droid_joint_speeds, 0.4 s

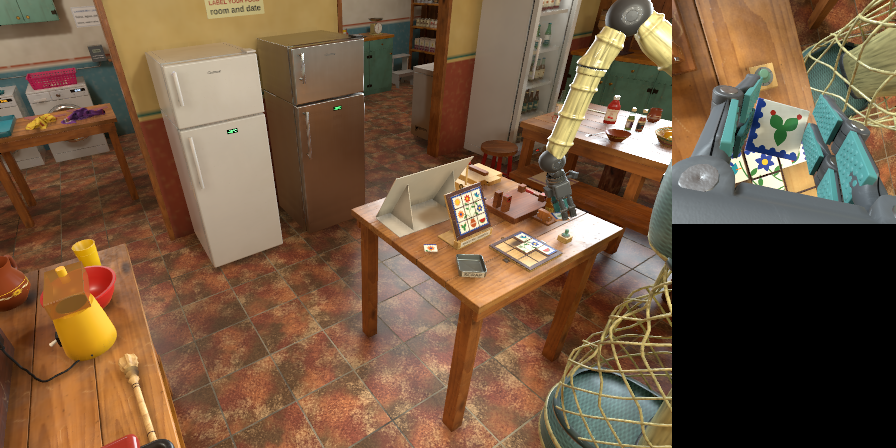R joints 133 -17 23 122 -24 -35 -1, 464 -37 165, -28 -31 -91, -79 61 3, 51. Torso joints 833. Base. Camera -76 1477 1001, 68 -51 -53, -62 -78 -5

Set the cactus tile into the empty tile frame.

[-0.14, 0.03, 0.42, -0.06, -1.12, -0.31, 0.14, 0.63, 0.002, 0.000, 0.000, 0.000]
